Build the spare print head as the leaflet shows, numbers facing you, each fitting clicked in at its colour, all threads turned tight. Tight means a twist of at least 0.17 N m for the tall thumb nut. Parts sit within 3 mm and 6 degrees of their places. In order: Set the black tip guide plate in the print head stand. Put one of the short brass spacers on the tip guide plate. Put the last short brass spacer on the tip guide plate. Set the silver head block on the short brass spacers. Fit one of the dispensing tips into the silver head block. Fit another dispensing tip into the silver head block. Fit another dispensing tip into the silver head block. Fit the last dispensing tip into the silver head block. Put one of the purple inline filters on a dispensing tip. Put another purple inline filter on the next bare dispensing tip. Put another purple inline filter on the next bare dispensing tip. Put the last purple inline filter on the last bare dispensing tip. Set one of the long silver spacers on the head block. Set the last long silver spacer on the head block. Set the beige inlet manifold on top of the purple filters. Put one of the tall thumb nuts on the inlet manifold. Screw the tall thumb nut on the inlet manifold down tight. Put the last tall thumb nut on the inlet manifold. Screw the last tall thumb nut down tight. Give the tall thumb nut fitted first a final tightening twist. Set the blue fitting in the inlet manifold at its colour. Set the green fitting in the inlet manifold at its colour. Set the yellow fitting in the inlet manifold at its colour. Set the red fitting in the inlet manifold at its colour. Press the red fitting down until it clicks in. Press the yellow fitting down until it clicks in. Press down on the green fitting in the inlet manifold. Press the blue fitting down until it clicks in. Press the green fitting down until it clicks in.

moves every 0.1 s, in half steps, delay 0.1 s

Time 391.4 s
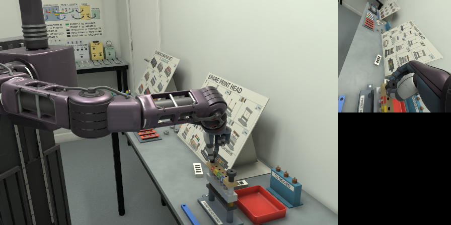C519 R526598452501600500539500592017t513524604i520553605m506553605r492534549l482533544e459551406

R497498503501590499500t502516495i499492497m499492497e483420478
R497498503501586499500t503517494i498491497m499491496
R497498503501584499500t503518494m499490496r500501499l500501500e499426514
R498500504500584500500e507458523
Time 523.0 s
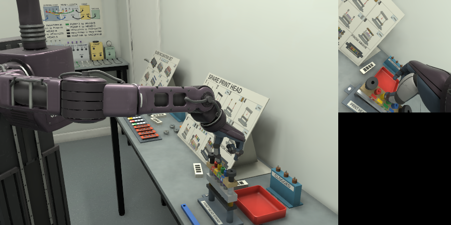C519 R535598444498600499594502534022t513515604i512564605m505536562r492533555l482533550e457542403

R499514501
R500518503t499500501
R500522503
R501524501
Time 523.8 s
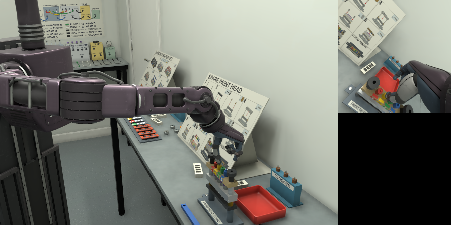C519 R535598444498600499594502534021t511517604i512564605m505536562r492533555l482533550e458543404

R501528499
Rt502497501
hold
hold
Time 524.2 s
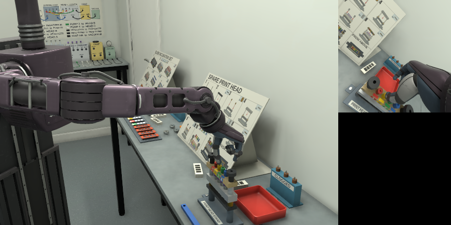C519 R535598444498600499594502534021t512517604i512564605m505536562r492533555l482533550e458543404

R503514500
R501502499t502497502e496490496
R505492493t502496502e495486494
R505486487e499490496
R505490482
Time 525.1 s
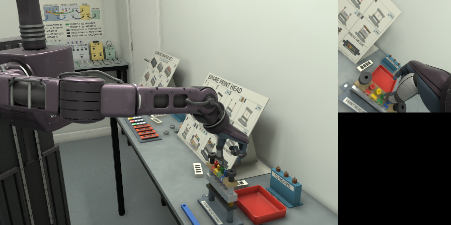C519 R537597440498600499594502534023t513514605i512564605m505536562r492533555l482533550e457542402

R500514503
R499516501t499501500
R500518503
R501516501t500504500
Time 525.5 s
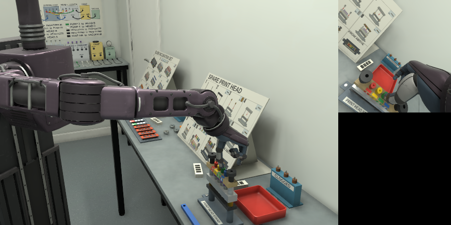C519 R536599440498600499594502534025t512512605i512564605m505536562r492533555l482533550e457543402

R503518503
R501518501t500506499
Rt501506499
Rt501507500
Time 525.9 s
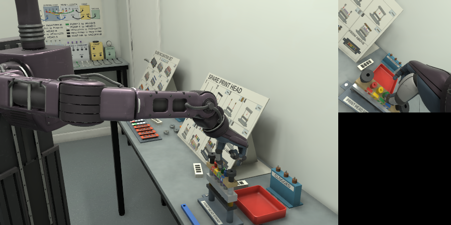C519 R536599440498600499594502534025t512512604i512564605m505536562r492533555l482533550e457544403

hold
Rt501507500
R504510502t502508500
R504498502
R504488499t502508500
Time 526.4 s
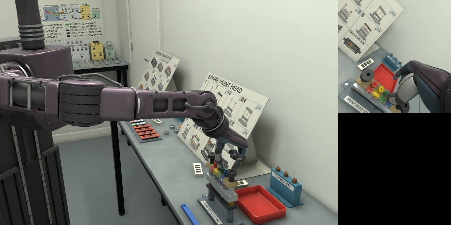C519 R536599440498600499594503534024t512513604i512564605m505536562r492533555l482533550e457544403

R506480495t502508500
R508482488
R509492481
R507504480t499497500
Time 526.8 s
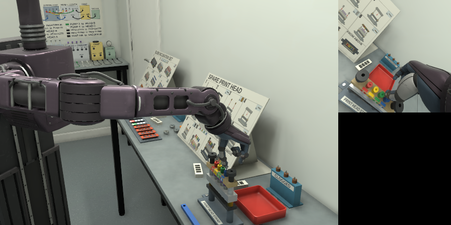C519 R538596438498600499594502534017t514521604i512564605m505536562r492533555l482533550e457543402

R502510490t498495500
R499512499
R497514503t499496500
R499518501
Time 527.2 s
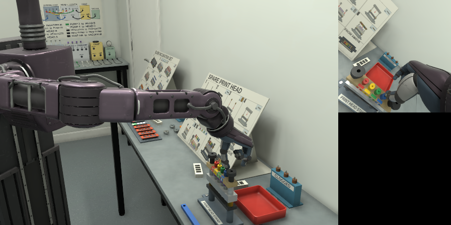C519 R538597436498600499594502534019t513519604i512564605m505536562r492533555l482533550e456544402

R499522501t499495501
R499526501t499494501
R500530500
R500530500t499492501
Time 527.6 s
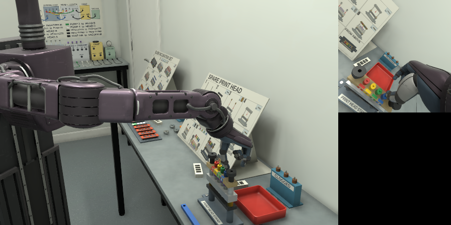C519 R538598436499600499594502534018t512519604i512564605m505536562r492533555l482533550e457544402

Rt500492502
hold
Rt501491502
Rt502490502
R500528497t502489502
R500518497
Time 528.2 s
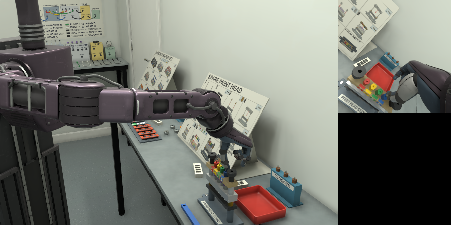C519 R538598436498600499594502534019t511519604i512564605m505536562r492533555l482533550e457545402

R500506497t502488502
R499494499t502487501
R496478498t502488501
R490452498t501497500e492468488
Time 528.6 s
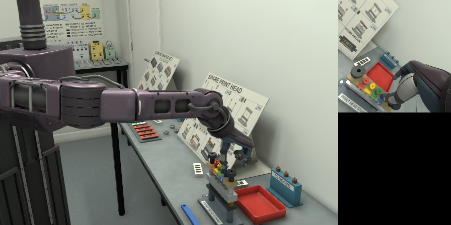C519 R538597435497600499594503534029t513509606i512564605m505536562r492533555l482533550e457544402

R480438499t499506499e487458482
R464438493t499508499e473454468
R445448485t499507499
R436460480
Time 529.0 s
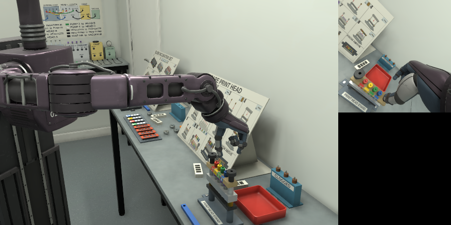C519 R534586434498600499594502534025t513513605i512564605m505536562r492533555l482533550e454537398

R436472480
R445482485
R458488490
R476494495
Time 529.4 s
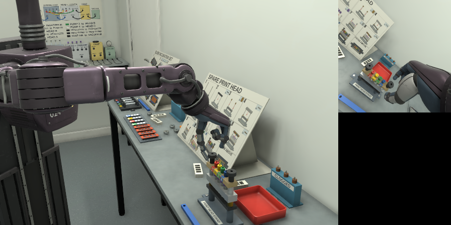C519 R522581430499600499594502534022t513515605i512564605m505536562r492533555l482533550e445532389

hold
hold
hold
hold
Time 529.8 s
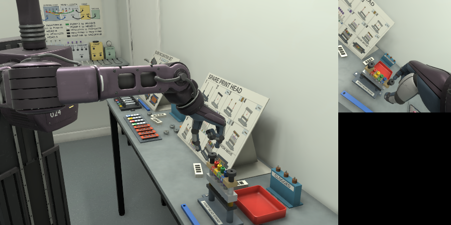C519 R521581429498600499594502534022t513515605i512564605m505536562r492533555l482533550e442531387

R514506512
R530512524
R549522536
R560528542
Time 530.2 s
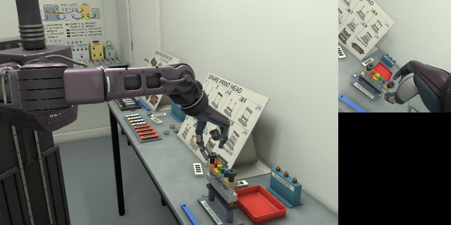C519 R524582432498600499594502534022t513515605i512564605m505536562r492533555l482533550e445532389

R559534541500502500500
R552536536e544522554
R536540527
R521542516
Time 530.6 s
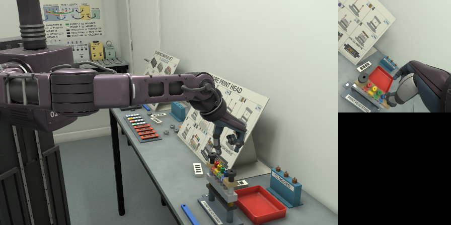C519 R535589439497600499594503533022t513515605i512564605m505536562r492533555l482533550e454537399

R507538507500500500500
R500528503
R499516501
hold
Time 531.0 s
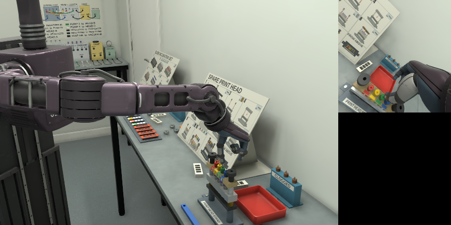C519 R537596440497600500594503533022t513515605i512564605m505536562r492533555l482533550e457541403

hold
hold
R500502503
R500508503499498499500
R498510504
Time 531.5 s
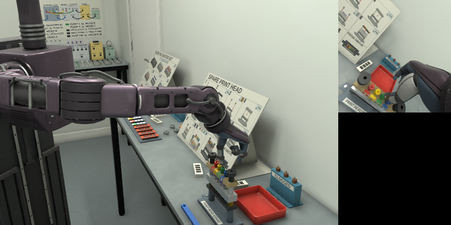C519 R537597440497600500594503533022t513515605i512564605m505536562r492533555l482533550e457542403

R498510504
R499510501
R500514503
R500516503
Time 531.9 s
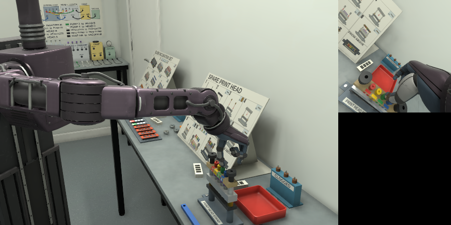C519 R537598440498600499594502534022t512516604i512564605m505536562r492533555l482533550e457543403

R501520501
R500524500
R500526500
R500526500t501498501
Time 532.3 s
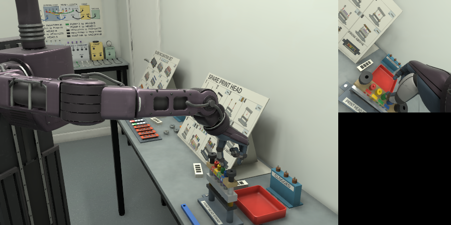C519 R537598440498600499594502534021t512516604i512564605m505536562r492533555l482533550e457543403

hold
hold
R503514500t502498502
R501502501t502497502
R501488501
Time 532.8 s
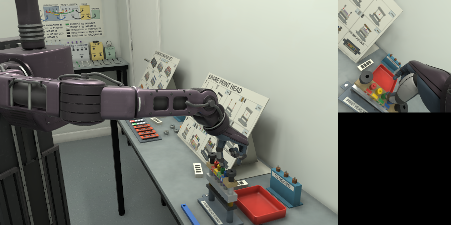C519 R537598440498600499594503534021t512516604i512564605m505536562r492533555l482533550e457544403

R499472501
R492452500
R482438498t500501499e484458482
R462440491
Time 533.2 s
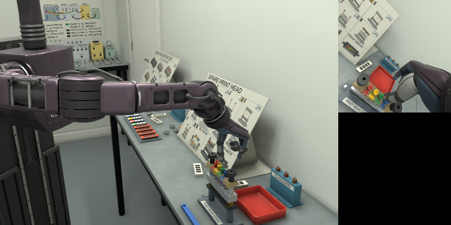C519 R536592440498600499594502534024t513514605i512564605m505536562r492533555l482533550e456541402

R447446484t499501499
R437462479
R436472480
R445482485
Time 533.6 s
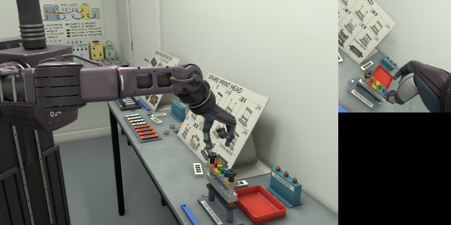C519 R526583436498600499594502534022t513515604i512564605m505536562r492533555l482533550e450533394

R458488490
R478492496
R490496501
hold
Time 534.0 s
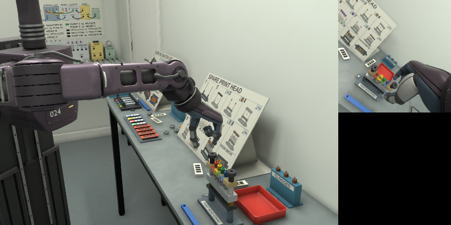C519 R519581434498600499594502534022t513515604i512564605m505536562r492533555l482533550e443531388

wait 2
Rt500498501i501504501m500500504r500500501
Rt500490501i501512501m499504519r500499511l501498505
Rt500481500i502517500m498523536r498510534l501500522
Rt500478498i503520498m498544537r497535545l498521539
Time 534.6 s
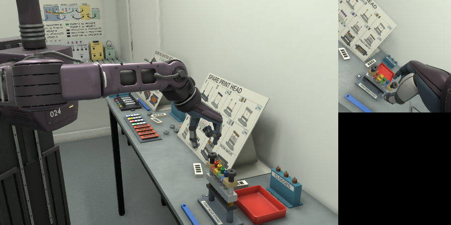C519 R519581434498600499594502534028t513512605i513568606m505536568r492533558l482532551e443530388

Ri503514498m499544523r498557533l494546534
Rt500491498i503508498m500531507r499541514l494549515
Rm500516500r501521500l496536497
Rr500510498l500515495
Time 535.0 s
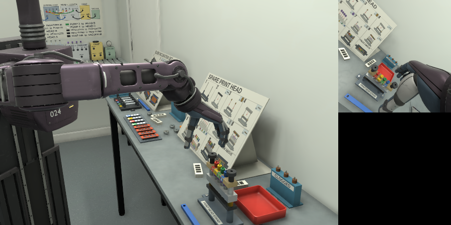C519 R519581434498600499594502534081t512491603i516589604m503582606r489580604l478571592e443530388

Rl500506497
Rr500505499l500503498
hold
hold
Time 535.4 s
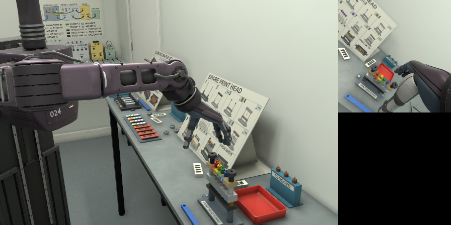C519 R519581434498600499594502534081t512489603i517586605m503589605r489590602l477585587e443530388

hold
hold
hold
hold
